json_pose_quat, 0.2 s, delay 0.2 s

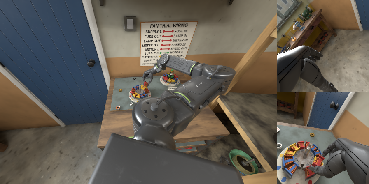R 160 -647 976, 8 24 -97, 95 -33 0, 14, tips 13 21 104, 13 58 105, 6 38 53, -9 36 47, -18 35 42. L 504 262 1066, 0 0 -100, -100 0 0, 81, tips 13 10 103, 18 -89 104, 3 -90 105, -11 -90 102, -24 -88 86. Base. Head -75 43. Camera 72 -81 1407, 19 -71 -68, -97 -26 0
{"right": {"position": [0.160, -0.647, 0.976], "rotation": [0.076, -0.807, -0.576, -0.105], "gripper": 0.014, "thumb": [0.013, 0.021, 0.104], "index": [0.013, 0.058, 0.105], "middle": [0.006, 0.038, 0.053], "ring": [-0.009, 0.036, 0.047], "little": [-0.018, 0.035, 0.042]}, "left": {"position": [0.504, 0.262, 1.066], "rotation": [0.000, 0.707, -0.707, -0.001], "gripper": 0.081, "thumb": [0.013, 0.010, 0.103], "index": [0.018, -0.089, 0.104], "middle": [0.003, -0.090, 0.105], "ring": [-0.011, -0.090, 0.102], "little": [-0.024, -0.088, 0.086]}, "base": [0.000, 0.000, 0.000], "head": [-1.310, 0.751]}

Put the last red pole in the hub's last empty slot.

{"right": {"position": [0.149, -0.615, 0.966], "rotation": [0.097, -0.704, -0.698, -0.093], "gripper": 0.000, "thumb": [0.013, 0.029, 0.102], "index": [0.014, 0.050, 0.104]}, "left": {"rotation": [0.000, 0.707, -0.707, 0.000]}, "head": [-1.308, 0.751]}
